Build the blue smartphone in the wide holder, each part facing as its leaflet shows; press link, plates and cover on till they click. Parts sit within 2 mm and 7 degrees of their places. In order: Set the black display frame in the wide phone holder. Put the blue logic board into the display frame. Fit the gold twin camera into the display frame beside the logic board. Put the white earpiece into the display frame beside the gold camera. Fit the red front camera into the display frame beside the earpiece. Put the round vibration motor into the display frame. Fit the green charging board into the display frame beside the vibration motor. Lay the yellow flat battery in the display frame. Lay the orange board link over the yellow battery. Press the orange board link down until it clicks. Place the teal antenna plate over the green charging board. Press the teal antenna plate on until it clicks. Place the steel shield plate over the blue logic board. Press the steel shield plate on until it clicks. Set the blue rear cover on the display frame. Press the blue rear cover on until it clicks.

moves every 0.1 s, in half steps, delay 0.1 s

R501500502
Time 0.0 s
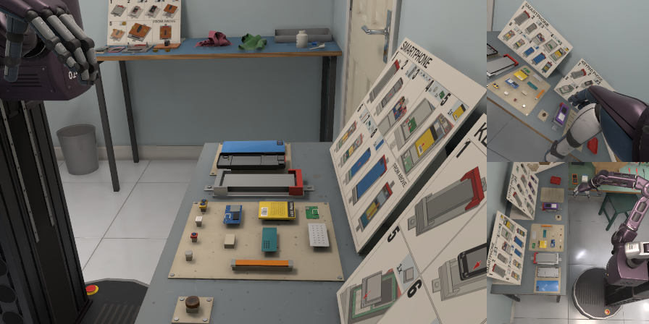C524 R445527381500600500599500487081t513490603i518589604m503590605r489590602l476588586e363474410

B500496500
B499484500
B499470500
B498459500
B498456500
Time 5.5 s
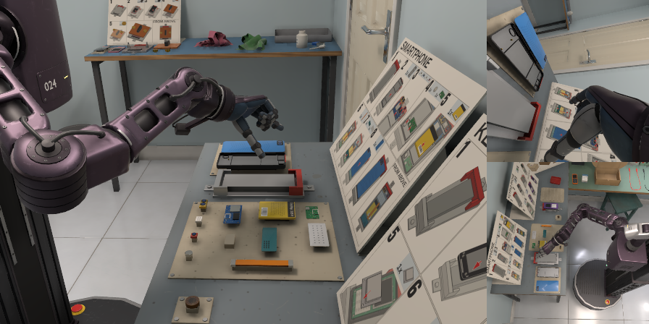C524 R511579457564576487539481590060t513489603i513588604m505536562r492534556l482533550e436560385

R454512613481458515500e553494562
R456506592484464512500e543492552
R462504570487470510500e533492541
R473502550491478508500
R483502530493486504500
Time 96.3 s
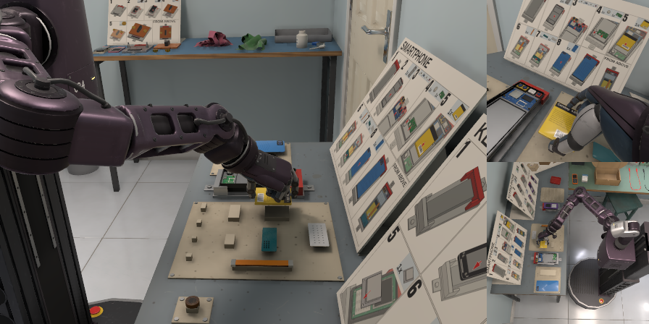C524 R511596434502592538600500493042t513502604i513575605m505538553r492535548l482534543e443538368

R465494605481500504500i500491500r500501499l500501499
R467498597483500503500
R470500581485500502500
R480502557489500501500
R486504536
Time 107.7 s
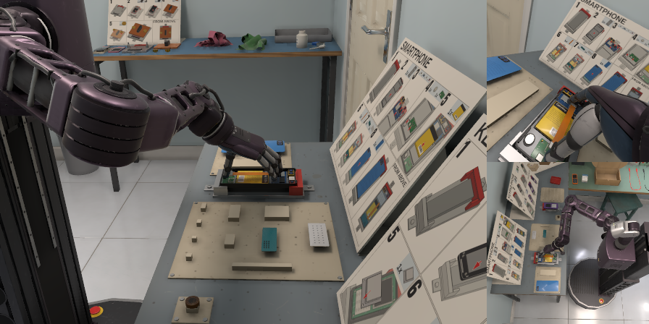C524 R502597456505597524600495501081t513490603i518586605m503592605r490583602l476583588e458543381

Rm500496500
Rt500504501
hold
Rt500503501
hold
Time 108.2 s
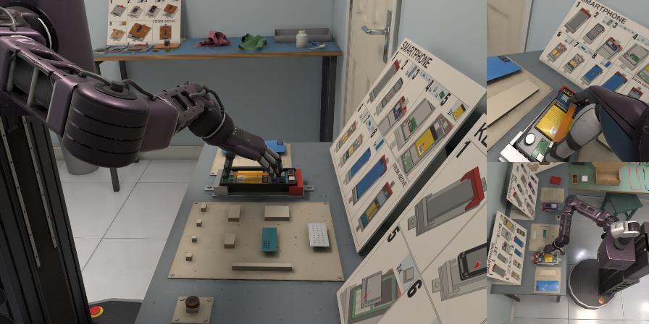C524 R502597456505597524600495502081t513490603i518586605m503592604r490583602l476583588e458543381

Ri500501500
R500500500
R499504498503502501500
R499506498
R499506498503502501500
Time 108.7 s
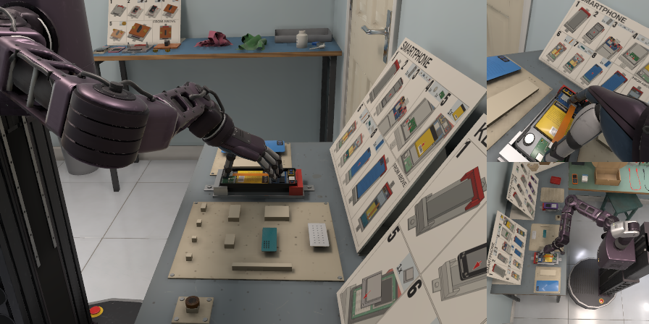C524 R502597456504597525600495501081t513489603i518586605m503592604r490583602l476583588e458543381

hold
R499500503
R499500503
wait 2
Rt500502501m500498501
Rt500501500i500501500m500500501
Rt500498499i500502499m500502498r500502500l500502499
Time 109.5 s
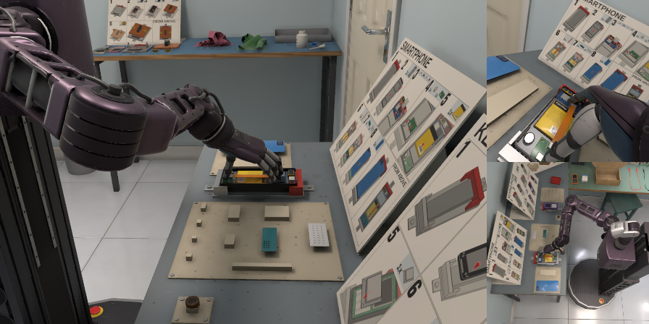C524 R502598456505597526600495500081t513489603i518586605m503592604r490583602l476583588e458544380

Rt500496499i500504498m500504497r500505500l500505497
Rt500492496i500508496m500508494r500513497l500509494
Rt500494497m500505497l500506496
Rt500496497i500505498m500499501l500504497
Ri500502499l500502499
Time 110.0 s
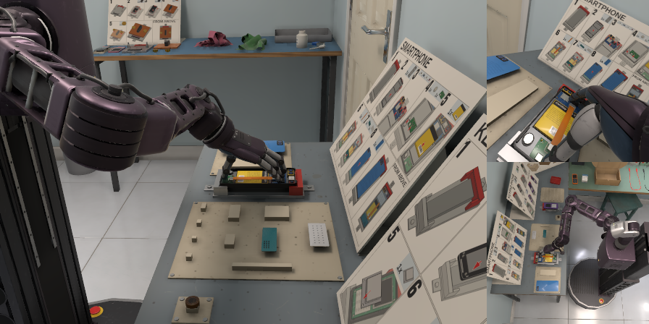C524 R502598456504597526600495500081t513485601i518593602m503599600r490594600l476591583e458544380

Rt500497498l500502499
Rt500497498
R497492502t500496498
R497478502t501496498
R498472501t500496499
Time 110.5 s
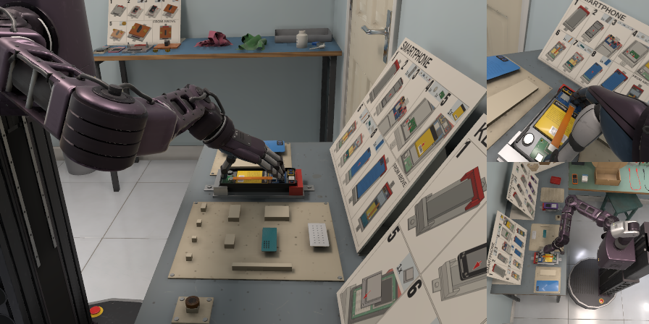C524 R502598456504597526600495500081t513484600i518595601m503596602r490596599l476593582e458544380

R499480503t500500501
Rt500502502
hold
hold
hold
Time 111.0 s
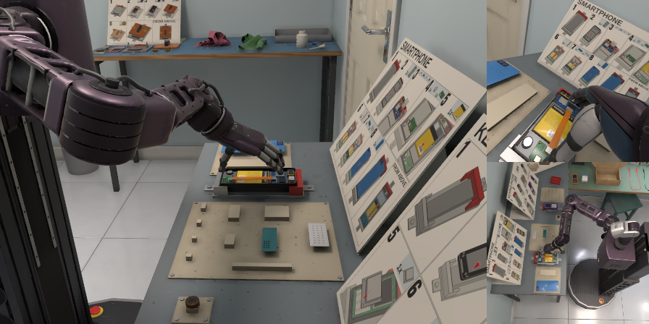C524 R502594456504597526600495500081t513483600i518595601m503596602r490596599l476593582e458542380

Rm500499500
Rt499502501i498499501m500484501r500492501l500499501
Rt500504502i497497502m500457491r500467500l501483507
Rt500505502i496495502m501448472r501444480l504454502
Rt500505502i497495502m502462462r502450459l506444478
Rr502474462l504462462
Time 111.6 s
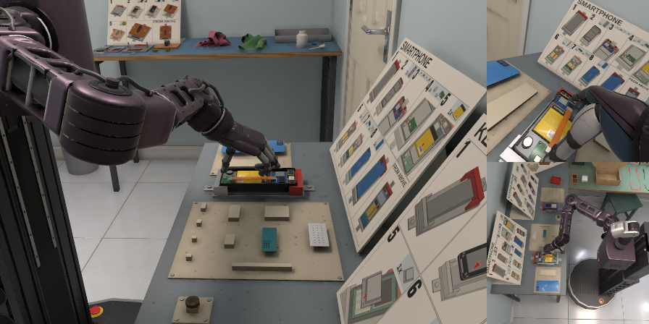C524 R502594456504597526600495500069t513487602i514591603m504545584r490547589l479558588e458542380

Rm501496487l502486470
Rm500499495
Rr500500496l501500496
R510500501493502504500t500516501i500488501l501501497
R530500499481506511500
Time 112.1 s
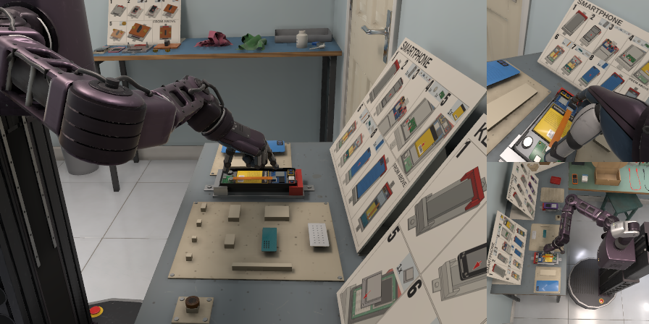C524 R502594456504597526600496500060t513490603i513588604m505537562r491533557l482532552e458542380

R544502500471508519500t500514500i500486500r500500499e552460551
R549504502468510520500t500504500i500494500e559446563
R539506501474508515500t501522498i501476498m500500498r500500498l500500498e547448554
R521508500484506509500t500510500i500492500m500499500r500500499l500500499e528468537
R504506500t501520497i501481497m500500498r500500498l500500499e511486515
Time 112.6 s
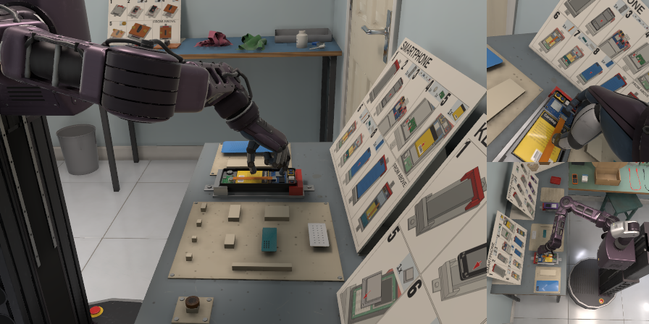C524 R511595455493600506600508494021t513516604i514562605m505537561r491533555l482533549e468533391

R498502501t499491501i499509501m500500501r500500501l500500501e504496507
hold
hold
R499500503t500495500
hold
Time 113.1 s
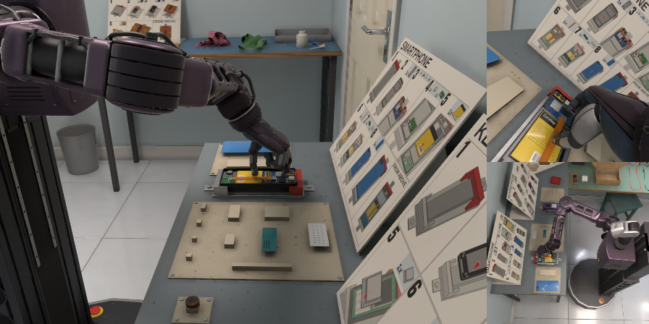C524 R511596455492600505599509493030t512510605i513569605m505537562r492533556l482533550e469531392

R498502501
R498508501e503496505
R498514501e504498507
R499516503e503502505
R497522502e501508502
R497526502e501512502
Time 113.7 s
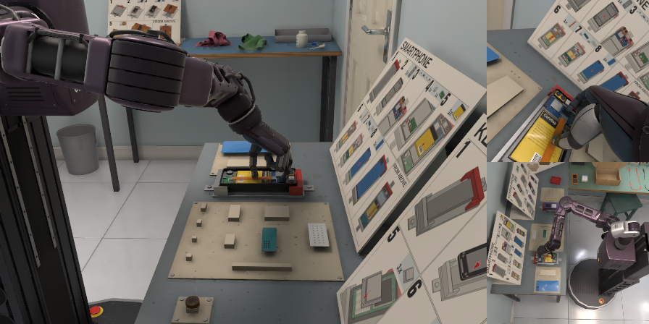C524 R511597455493600505599507493030t512510605i512568605m505537562r492533556l482533550e470531393

R497534502
R497540502i501502501
R496542500i501503501
R496542500t501501500i501504501
hold
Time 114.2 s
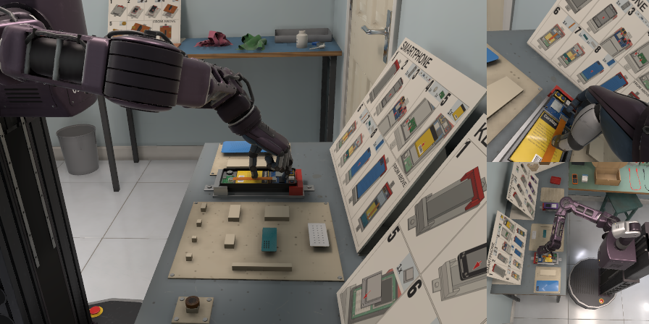C524 R511598455495600505600506493031t512508604i512567605m505537562r492533556l482533550e470531393

R496542500498500505500t501502500i501505501
Rt502503500i502506501
hold
R494540501498498505500i502507501
Rt502504501
R496534500i502507502
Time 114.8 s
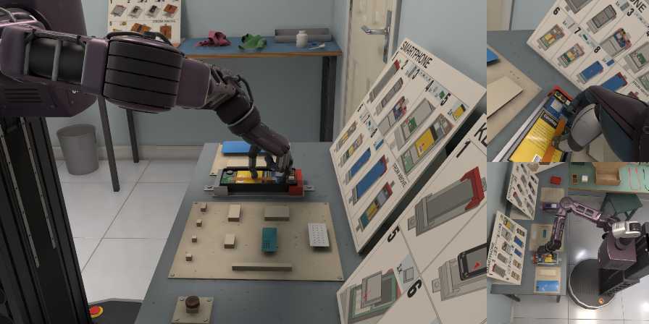C524 R511598455495600505600505493031t512508604i512567604m505537562r492533556l482533550e470532393

R496524500499500507500t502504501i502508502
R497512502
R498500501
R499490503t500501500
R501484502t499498500
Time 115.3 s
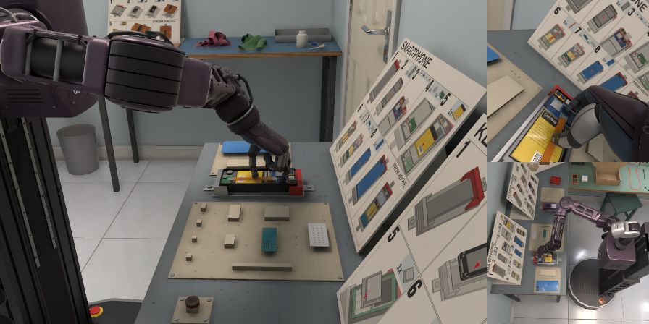C524 R511597455494600505600506493029t514512605i513569606m505537562r492533556l482533550e470531393

R499482503i500500499
Ri499496499
Ri498495499
hold
hold
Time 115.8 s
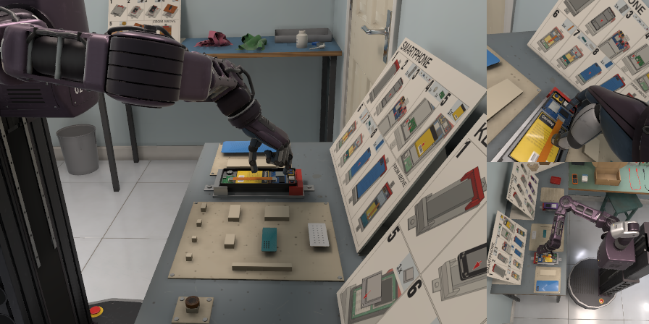C524 R511595455492600505599508493031t513510605i513571606m505537562r492533556l482533550e470529392

R496500489496488498500t499493500i500506500
R495500475493474492500t499485500i500514500
R493498456489456488500e467482450
R493498442486444483500t500492499
R490500434483436482500
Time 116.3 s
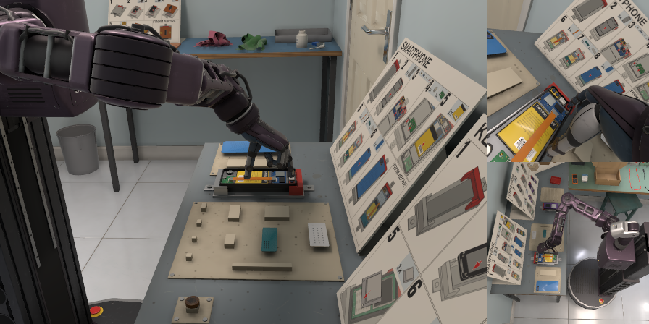C524 R511594449497600499599503512051t512496605i512583605m505537562r492533556l482533550e466528388

R489502432483434482500
R491500432483432482500
R491500432485434481500e438474448
R491500432484434479500e439474454
R490500430482434480500e440478458
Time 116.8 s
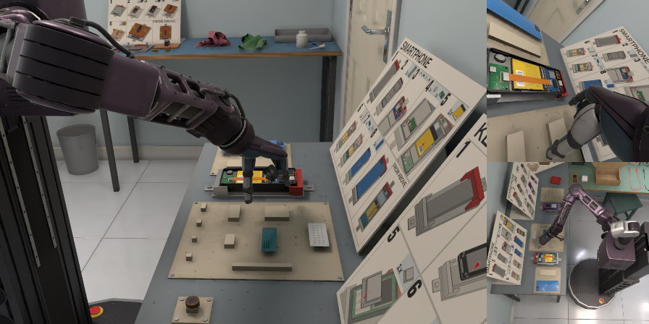C524 R509595432517598489578494562053t512495604i512584605m505537562r492533556l482533550e452524373

R489502432483434482500e455472473
R489502435484436484500e474444491
R492500449488450486500e494440506
R499498466490466487500e490474499
R502498478492476491500e472532479
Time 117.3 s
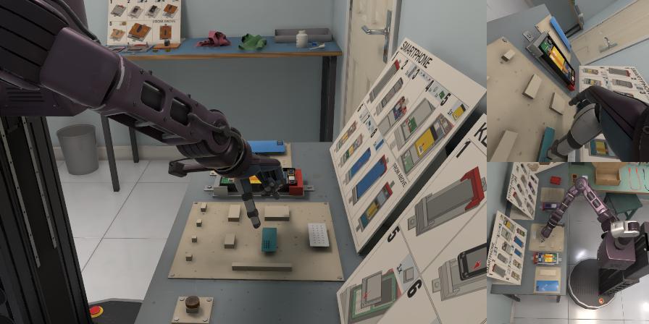C524 R508595417535593490540495591053t512495604i512584605m505537562r492533556l482533550e443514368

R498500480494478494500e460558470
R494502478495478496500e462558473
R495500480494478494500e469544481
R496502477493474492500e470544483
R495504471491468489500
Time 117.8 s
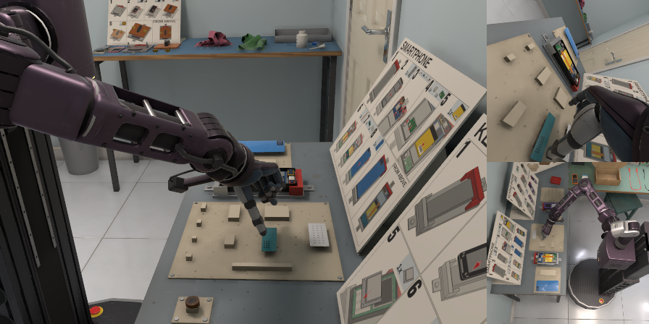C524 R508595412542591493523497597053t512495604i512584605m505537562r492533556l482533550e437523363

R494512469492470491500
R497518479494480494500
R499522489
R499516498
R498510501
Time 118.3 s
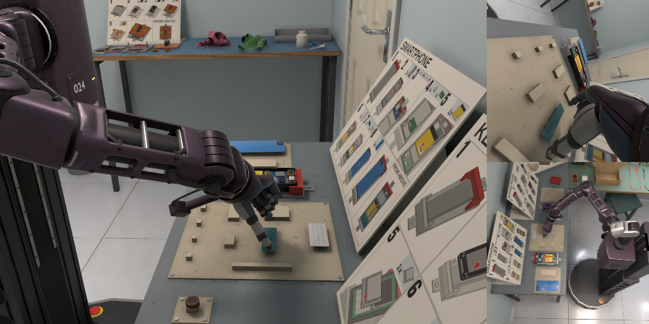C524 R507598407547588496507500600053t512495604i512584605m505537562r492533556l482533550e433530361

hold
R499500503
hold
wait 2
R499510503
R500520504
